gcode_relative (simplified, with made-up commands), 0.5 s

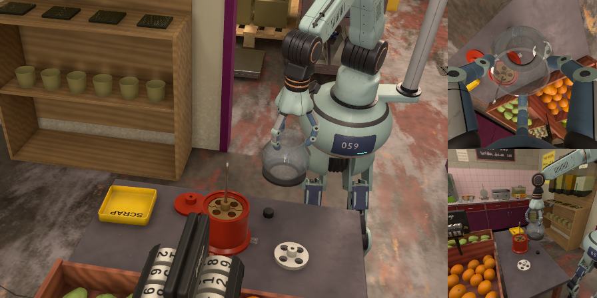R 416 -294 1084, -1 -1 -100, 96 27 -1, 84, tips 0 -53 146, 42 24 147, -42 25 146. Camera 1507 -501 1786, -83 3 -56, 1 100 3

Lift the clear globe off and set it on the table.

G91 G1 X-14.1 Y63.4 Z-103.4 A0.0 B0.0 C0.0 S69.6
